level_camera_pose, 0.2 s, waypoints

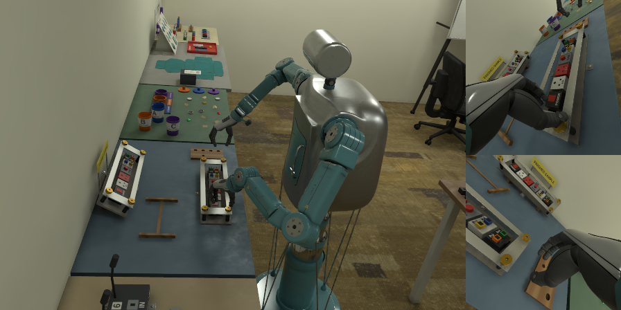R 28 901 1710, 0 100 0, -100 0 -7, 38, tips 15 20 124, 24 73 126, 7 73 126. L 40 945 1303, -4 100 7, 76 7 -64, 43, tips 38 -15 123, 21 -73 125, 4 -73 125. Base. Camera 1023, 4 49 87, 100 -9 0
R507725678500600500400500493038t500500500i500500500m500500500 L510736576496600507576507436043t500500500i500500500m500500500 B500500500

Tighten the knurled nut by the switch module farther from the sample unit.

R507725677500600500400500493039t499499500i501501499 L513738570495600505576507435044t470499501i499499500
